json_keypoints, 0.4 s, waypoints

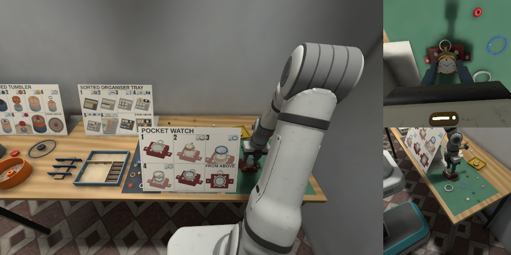R 450 -163 51, -1 1 -100, -6 -100 -1, 42. Base. Camera 6 146 716, 72 -3 -69, -5 -100 0
{"arm": {"points": [451.9, -163.6, 171.3, 452.1, -131.6, 51.5, 448.7, -193.8, 51.1]}, "base": [0.0, 0.0, 0.000]}

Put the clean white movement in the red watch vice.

{"arm": {"points": [451.6, -163.2, 163.9, 451.6, -136.1, 44.0, 448.7, -188.6, 43.7]}, "base": [0.1, 0.0, 0.000]}
